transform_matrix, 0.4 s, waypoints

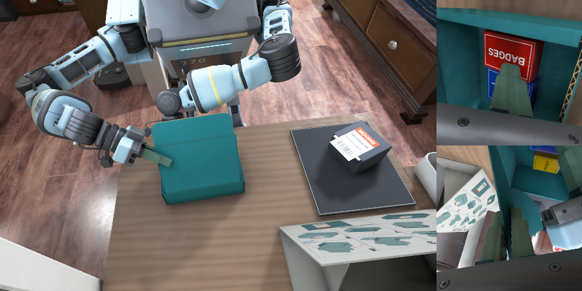R 577 -146 160, 23 81 -53, -90 -3 -44, 7. L 540 -124 43, 57 -3 -82, -81 14 -57, 0. Base. Camera 965 -25 708, -60 2 -80, 13 99 -7
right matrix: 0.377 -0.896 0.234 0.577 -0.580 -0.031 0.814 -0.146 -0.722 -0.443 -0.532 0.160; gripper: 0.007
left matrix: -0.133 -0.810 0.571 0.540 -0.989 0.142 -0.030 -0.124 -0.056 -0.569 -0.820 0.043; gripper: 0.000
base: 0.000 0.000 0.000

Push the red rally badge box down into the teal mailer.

right matrix: 0.372 -0.899 0.231 0.577 -0.576 -0.029 0.817 -0.146 -0.728 -0.437 -0.529 0.159; gripper: 0.001
left matrix: -0.129 -0.816 0.563 0.538 -0.990 0.142 -0.021 -0.108 -0.063 -0.560 -0.826 0.038
